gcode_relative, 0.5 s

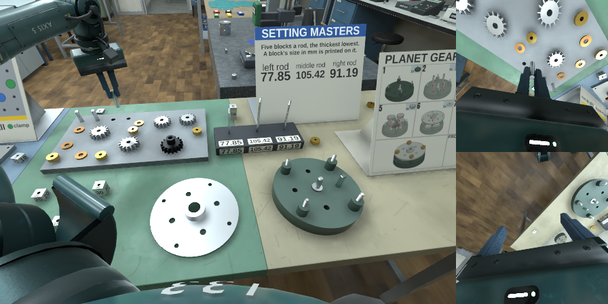R 382 -291 334, 0 0 -100, 0 100 0, 110. L 421 610 142, 3 8 -100, -90 44 1, 10. Base. Head 30 43. Camera 100 42 442, 63 37 -69, 51 -86 0

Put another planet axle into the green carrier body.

T2 G91 G1 X-15.3 Y-134.2 Z1.6 A0.6 B-0.2 C0.0 S0.4
